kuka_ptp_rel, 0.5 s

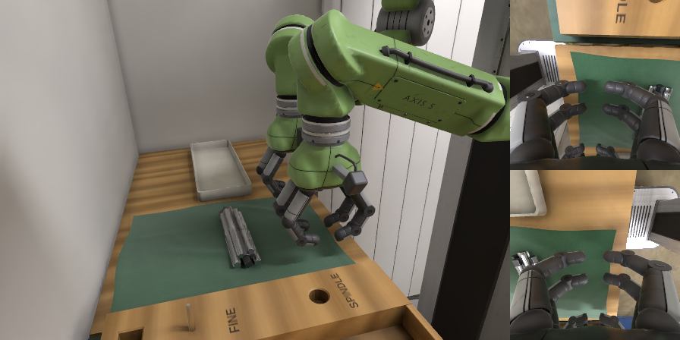R joints -33 -22 57 79 116 152 -30, 380 -1 29, 0 0 -100, -100 0 0, 22, tips 18 -19 130, 18 19 131, -18 19 130, -18 -18 130. L joints -11 -40 71 79 124 143 -45, 386 140 28, 0 0 -100, 100 0 0, 22, tips 18 19 131, 18 -19 130, -18 -19 130, -18 19 130. Torso joints 694. Base. Camera 554 516 314, -18 -90 -40, -98 22 -5

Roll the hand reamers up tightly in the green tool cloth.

R: PTP_REL {A1 -0.10, A2 1.93, A3 -5.49, A4 1.83, A5 3.48, A6 -4.19, A7 3.58}
R: GRIP(21.8)
L: PTP_REL {A1 -0.07, A2 1.78, A3 -4.52, A4 0.91, A5 2.77, A6 -3.67, A7 2.83}
L: GRIP(22.4)
